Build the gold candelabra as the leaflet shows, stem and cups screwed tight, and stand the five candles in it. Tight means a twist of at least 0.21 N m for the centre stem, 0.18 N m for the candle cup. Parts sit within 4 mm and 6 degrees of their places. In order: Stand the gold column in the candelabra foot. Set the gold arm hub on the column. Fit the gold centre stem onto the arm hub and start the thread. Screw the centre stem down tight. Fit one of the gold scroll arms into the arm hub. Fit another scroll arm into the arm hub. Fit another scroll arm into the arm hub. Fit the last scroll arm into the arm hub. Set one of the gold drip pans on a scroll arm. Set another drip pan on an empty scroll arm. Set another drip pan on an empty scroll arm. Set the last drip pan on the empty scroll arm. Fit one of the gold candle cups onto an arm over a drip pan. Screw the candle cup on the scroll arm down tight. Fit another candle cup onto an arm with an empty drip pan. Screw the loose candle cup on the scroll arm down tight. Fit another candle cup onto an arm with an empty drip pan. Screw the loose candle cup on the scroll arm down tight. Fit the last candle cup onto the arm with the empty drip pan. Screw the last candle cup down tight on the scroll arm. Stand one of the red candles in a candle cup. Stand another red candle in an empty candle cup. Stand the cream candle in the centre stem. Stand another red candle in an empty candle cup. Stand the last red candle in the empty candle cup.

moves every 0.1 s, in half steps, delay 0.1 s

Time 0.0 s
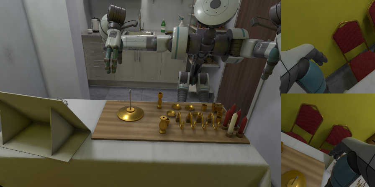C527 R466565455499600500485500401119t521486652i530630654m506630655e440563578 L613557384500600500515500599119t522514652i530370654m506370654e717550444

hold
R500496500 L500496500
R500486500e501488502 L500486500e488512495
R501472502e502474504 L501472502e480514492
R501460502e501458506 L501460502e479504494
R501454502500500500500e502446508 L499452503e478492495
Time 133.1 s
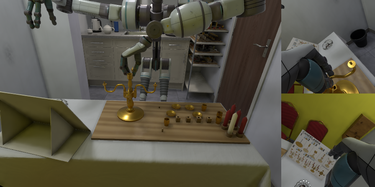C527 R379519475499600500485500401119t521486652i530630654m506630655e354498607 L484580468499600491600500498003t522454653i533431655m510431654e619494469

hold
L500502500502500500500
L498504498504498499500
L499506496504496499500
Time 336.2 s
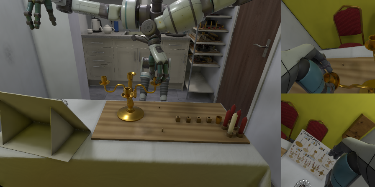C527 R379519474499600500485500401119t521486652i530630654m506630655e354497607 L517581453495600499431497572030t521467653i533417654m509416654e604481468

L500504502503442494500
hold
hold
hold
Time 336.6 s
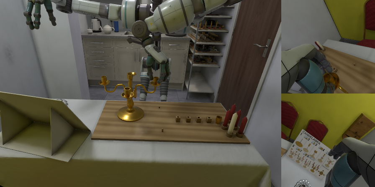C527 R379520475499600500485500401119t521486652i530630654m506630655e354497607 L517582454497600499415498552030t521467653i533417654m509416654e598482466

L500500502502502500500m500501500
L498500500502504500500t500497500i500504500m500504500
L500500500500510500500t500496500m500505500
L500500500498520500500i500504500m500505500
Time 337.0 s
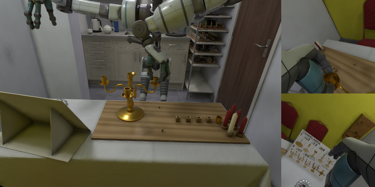C527 R379520475499600500485500401119t521486652i530630654m506630655e354497607 L517582454497600500417498555025t521465653i534420654m509420654e598482466

L502500502498544500500t500500501i500504500m500505500e525486510
L502500502498568500500t500502500i500504500m501500500
L502500502498592500500i500504500m500499500e571478524
L502500502498606502500t500494499i500501500m500503499
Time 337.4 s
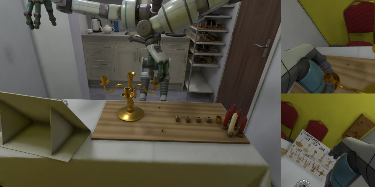C527 R379520475500600500485500401119t521486652i530630654m506630655e354498607 L517582454498600500455499589023t521467653i534424655m509421655e606479469

L504500503496614501500t501483496i499506498m499508497e615490543
L504502503496614501500t502474492i498510496m499513495
L504500503498616502500t502473491i498513495m499514494e625502557
L504500503498614502500e615504557
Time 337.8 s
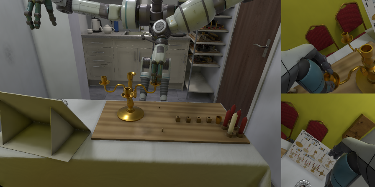C527 R379520475500600500485500401119t521486652i530630654m506630655e354498607 L517582454499600500522501598017t522462653i533425654m508424654e628478478

L506498501497606504500e587488555
L506500501499596504500
L504500501499578504500
L502498498499554504500e497456518
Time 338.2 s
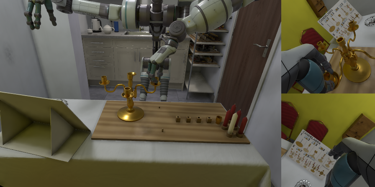C527 R379520475499600500485500401119t521486652i530630654m506630655e354498607 L517582454498600499578502563016t523461653i534424654m508424654e639473486

L502500498500532502500
L502498498502524500500
L502500500502522500500
L502498500500522500500
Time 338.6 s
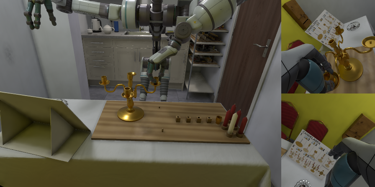C527 R379520475499600500485500401119t521486652i530630654m506630655e354497607 L517582454497600499589503546016t523461653i534424654m508424654e634465487

L504500501500522500500t500476492e455444506
L504500499500522500500e465460503
L503500496500522500500e492494499
L502500498500522500500
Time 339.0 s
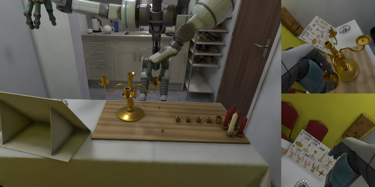C527 R378520475499600500485500401119t521486652i530630654m506630655e354497607 L517582454497600499595503532016t522461653i534424654m508424654e629458488

L502500498500526500500
L502500500500536500500
L502500498500544500500e563620487
L502500498500550500500
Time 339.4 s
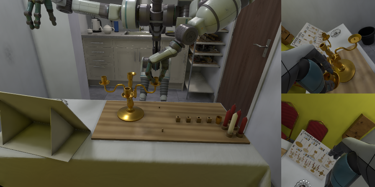C527 R379520475499600500485500401119t521486652i530630654m506630655e354498607 L517582454497600499600503509016t522461653i534424654m508424654e641478485

L502500498500550500500
L502500498500560500500e503582478
L502500498500576500500
L502502498498592498500e455558459
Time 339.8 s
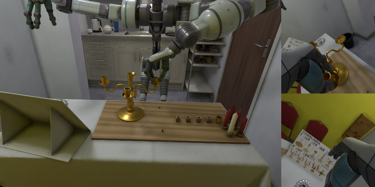C527 R379520475499600500485500401119t521486652i530630654m506630655e354497607 L517582454497600499594503467016t522460653i534424654m508423654e642494481

L500502498498602498500
L500500498498610498500e411530447
L500502498499614496500e397518447
L500500498497616495500e386506449
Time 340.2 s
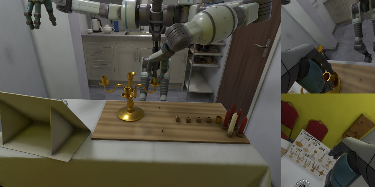C527 R379520475499600500485500401119t521486652i530630654m506630655e354497607 L517582454495600499548501412016t521460652i534424654m508423654e627502472

L500502500497616495500e391498458
L500502500497608495500
L500500498497586495500e418476478
L500500500499566496500e437468487
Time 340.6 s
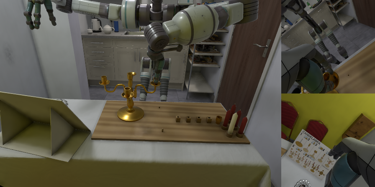C527 R379520475499600500485500401119t521486652i530630654m506630655e354497607 L517582453495600500477499403016t521461653i534425654m508423654e609501465

L500498500497554495500
L500500500497552495500
L502500498496552497500e468488495
L502500500498552498500
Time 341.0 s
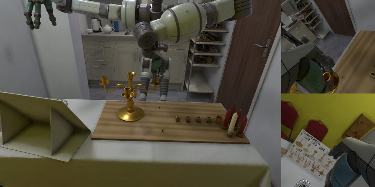C527 R379520475499600500485500401119t521486652i530630654m506630655e354497607 L517582453496600500439497421016t520461653i534425654m508423654e600498463

L500500500498552498500
L500500502498548498500e476492497
L502500500498528500500
L502500500498510500500
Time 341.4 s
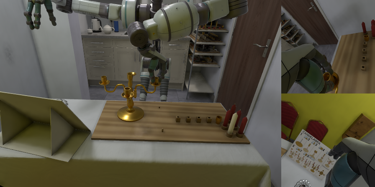C527 R379520475499600500485500401119t521486652i530630654m506630655e354497607 L517582453497600500421497439016t521461653i534425654m508423654e596496463

hold
L502500500
Lt502478492i498511496m500512495
Lt501490497i499505498m500506498
L500500502t500500501i500499500m499500500
L498500502500494500500t500501500m500499500
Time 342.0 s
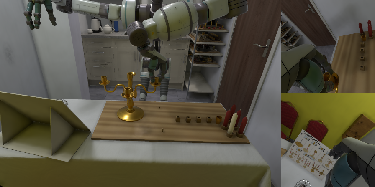C527 R379520475499600500485500401119t521486652i530630654m506630655e354497607 L517582453497600499421497439018t520463653i534425654m508423654e596496463

L498500500500490500500i500499500m500499500
L500502500502468500500t500500499i500499500m501499500e512502502
L500502500502442500500t500501500i500498500m500498500
L500500498504416501500t500504500i500496500m500495500e542514506
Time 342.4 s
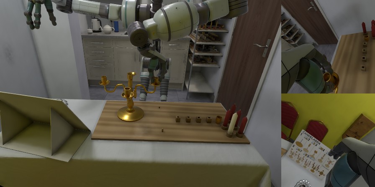C527 R379520475499600500485500401119t521486652i530630654m506630655e354498607 L517582454497600499430497428021t520464653i534423654m508421654e598497463

L502500498504400503500i500496500
L502500498504390503500t500502500m500498500e578514517
L504502499504388503500t501500500i500498500e591508525
L502498498504386503500t501500500m501500500e600502533
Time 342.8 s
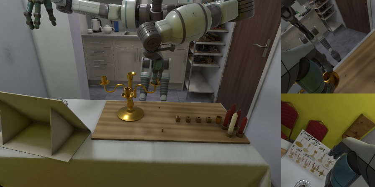C527 R379520474499600500485500401119t521486652i530630654m506630655e354498607 L517582453498600499492499400029t520467653i534418654m508417654e612499466

L502498500503386505500i499499500e605498540
L502500502503386505500
L502496500503388505500e602484551
L502498500503392507500e593472554
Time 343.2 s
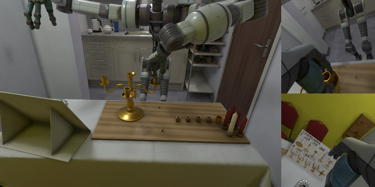C527 R379520475500600500485500401119t521486652i530630654m506630655e354498607 L517582453499600499565500424029t521467653i533417654m509417654e631497474

L502496500501398506500e575452551
L500498502501408506500
L500496502501424504500e527428536
L500500502501438504500
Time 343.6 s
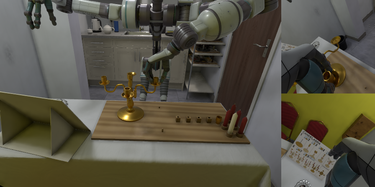C527 R379519475499600500485500401119t521486652i530630654m506630655e354497607 L517582453498600500598502481029t521467653i533417654m509417654e641486483

L500498500500444502500e471390522
L498496502500450502500
L500496502500462502500
L502500502500472500500e441412514
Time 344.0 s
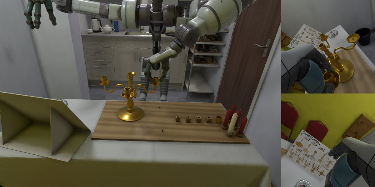C527 R379520475499600500485500401119t521486652i530630654m506630655e354497607 L517582454496600500598503521029t521467653i533417654m509417654e633464486

L502498500500478500500e458442510
L502500502500480500500e479468507
L502500502500478500500e506500503
L502502502500478498500
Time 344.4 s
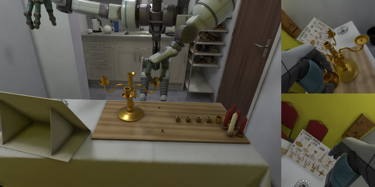C527 R379520475499600500485500401119t521486652i530630654m506630655e354497607 L517582454497600500593503536029t521467653i533417654m509417654e628457488

L498498498500476500500
L498498498500476500500
L500500500500476500500
L500500500500464500500
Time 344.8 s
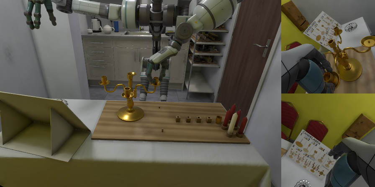C527 R379520475499600500485500401119t521486652i530630654m506630655e354498607 L517582454497600500587503549029t521467653i533417654m509417654e636468487

L500502502502444500500e524564487
L500500502502428502500
L498498500500446502500
L498500500498474500500
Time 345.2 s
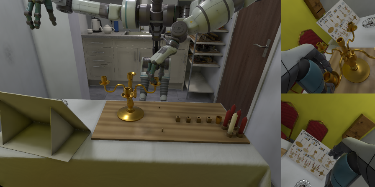C527 R379520475499600500485500401119t521486652i530630654m506630655e354497607 L517582454496600500561502579029t521467653i533417654m509417654e640479484

hold
hold
L500500500
Lt500498500i500501500m500503500
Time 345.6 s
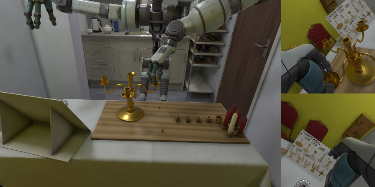C527 R379520475499600500485500401119t521486652i530630654m506630655e354497607 L517582454497600499557503582029t521467653i533417654m509417654e639480483

L500500500500502500500t500496500i500503500m500505500
L500500500500506500500m500505500e510514501
L500500500500514500500t500496500i500503500m500505500e518522505
L502502500500526500500t500501500i500503500m500505500
L502502500500548500500i500504500m500500499
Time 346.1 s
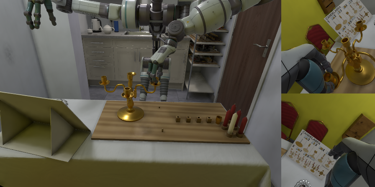C527 R379520475499600500485500401119t521486652i530630654m506630655e354498607 L517582454497600499565502576021t521464653i533421654m509424655e641482484

L502498500498564500500t500498499i500499500m500501499
L500500498498564500500t501487497i499505499m500505498e503476510
L500500500500556500500t502477493i499510496m499511496
L500500498500548502500t503473492i498513496m499513495e494488501
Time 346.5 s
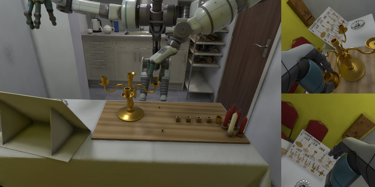C527 R379520475499600500485500401119t521486652i530630654m506630655e354497607 L517582454498600499590502543018t522462652i534421654m509425654e642477486

L499498496500544502500e505520497
L498502498500544500500t502476492i498513496e527574492
L500500500500548500500t501477492i498512496m500511495e532596490
L500502500500552500500t501475492i498513496
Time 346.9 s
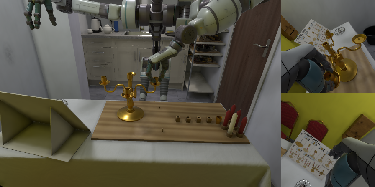C527 R379520475499600500485500401119t521486652i530630654m506630655e354498607 L517582453497600499598503518017t522461653i534421654m508426654e645486485

L500500500500552500500
L498500500500552500500m499512495
L498500502500552500500t500476491e483550479
L498500500498554500500
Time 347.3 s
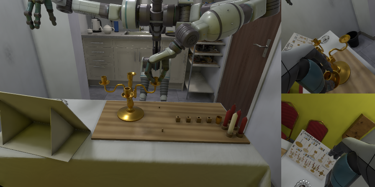C527 R379520475499600500485500401119t521486652i530630654m506630655e354497607 L517582453497600499598503482017t523460653i533420654m508426654e645499482

L498500500498554500500e469528475
L500502500500554498500
L500500502500552498500
L498500502500544498500t496477492i498515495m500510495e463516476
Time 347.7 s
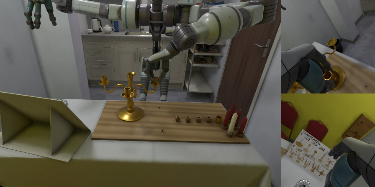C527 R379520475499600500485500401119t521486652i530630654m506630655e354497607 L517582453496600499585503448016t526460652i533419655m508427654e639505477

L500500500498530500500
L500500502498522498500t494477491i499516495
L502500502500518498500t497476492i499518495m500509496
L502500502500518498500
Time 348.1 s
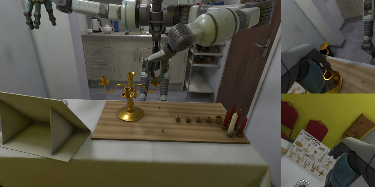C527 R379520475499600500485500401119t521486652i530630654m506630655e354497607 L517582453496600499573502432014t522459652i534419655m508429653e634506475

L500500500500500500500
hold
hold
hold
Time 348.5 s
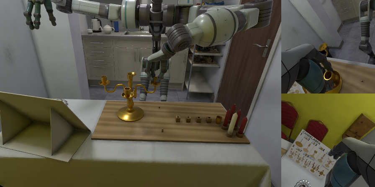C527 R379520474499600500485500401119t521486652i530630654m506630655e354497607 L516582453496600500572503431014t521459652i535420655m508429653e634507475

hold
Lt499478492i497516495
Lt499489497i498508498m500504498
Lt500501500i501500500m500499500
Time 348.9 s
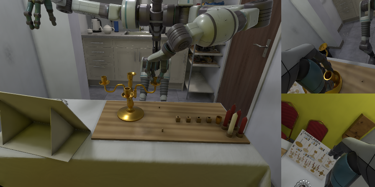C527 R379520474499600500485500401119t521486652i530630654m506630655e354497607 L516582453496600500572502431014t521459652i535420655m508430653e634507475

Li500499500
Lm500499500
Lt500500499i500499500m500499500
Lt500501500i500499500m500498500
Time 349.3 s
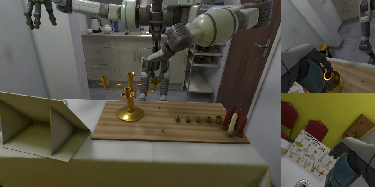C527 R379520475499600500485500401119t521486652i530630654m506630655e354497607 L516582453496600500572502431018t521461652i535417655m508428653e634507475

Lt500505500i500495499m500493500
Lt500506501m501487501
Li499498500m501486501
Li499502500m501493501
L500490500t500504500i499499500m500497500
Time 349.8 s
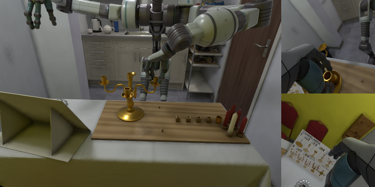C527 R379520475499600500485500401119t521486652i530630654m506630655e354497607 L517582453496600500572502431032t521467653i534414655m509414654e634507475

L500474500t500507500i500495500m500496500
L507454497500498500500t500507500i500495500e509474507
L519438497500494500500i500498500e520466515
L544442490500486500500e542474528
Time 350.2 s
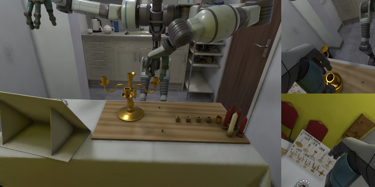C527 R379520475499600500485500401119t521486652i530630654m506630655e354497607 L519572453496600499574502432043t521474653i534410655m509410654e636503476

L575468485502476500500e572490547
L600500480502464500500e588500561
L608520477502452498500e597508573
L604530477502446498500e596512579
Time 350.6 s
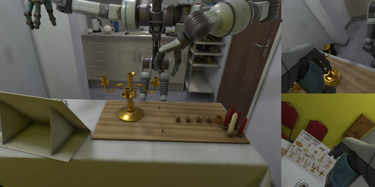C527 R379520475500600500485500401119t521486652i530630654m506630655e354498607 L535572449497600499587502450044t521474653i534410655m509410654e653502488

L600538480502442498500e589512582
L596540480500442500500e581512582
L596540480500442500500e575514584
L596548482502442498500e567518580
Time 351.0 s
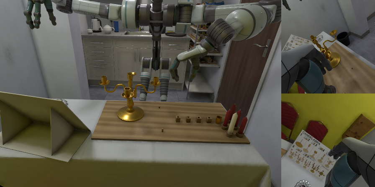C527 R379520475500600500485500401119t521486652i530630654m506630655e354498607 L557581445498600500600502494044t521474653i534410655m509410654e669504504

L596548482500442498500e558518577
L594550481500444498500e554518576
L592554481498444498500e548520574
L590554481498442500500e542520571
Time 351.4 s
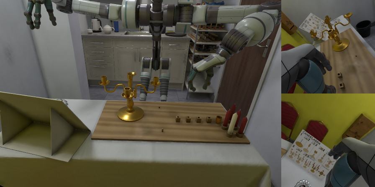C527 R379520475500600500485500401119t521486652i530630654m506630655e354498607 L574590441499600501596501529044t521474653i534410655m509410654e680508519

L588556480498442500500e535516564
L587564482500444498500
L585572482498446498500
L577578483498452498500
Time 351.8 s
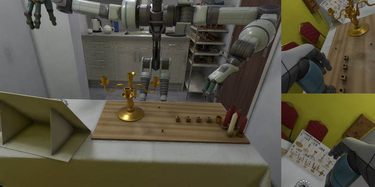C527 R379520475499600500485500401119t521486652i530630654m506630655e354498607 L591602437499600501577501563044t521474653i534410655m509410654e686512530

L565582487498466498500
L544572490498480498500
L521556495498490498500
L507534497
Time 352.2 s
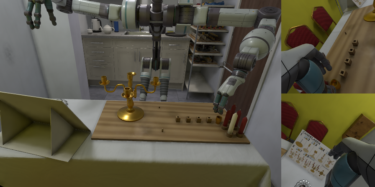C527 R379520475499600500485500401119t521486652i530630654m506630655e354498607 L601617435499600500565500576044t521474653i534410655m509410654e687516532

L500516500
hold
hold
hold
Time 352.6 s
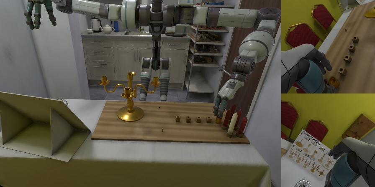C527 R379520475499600500485500401119t521486652i530630654m506630655e354498607 L601619435500600500565500576044t521474653i534410655m509410654e687516532

L500512498t500497500i500502500m500501500
L500526498t500494500i500505500m500505500
L500540498
L500542498500502500500t500496500i500505500m500505500
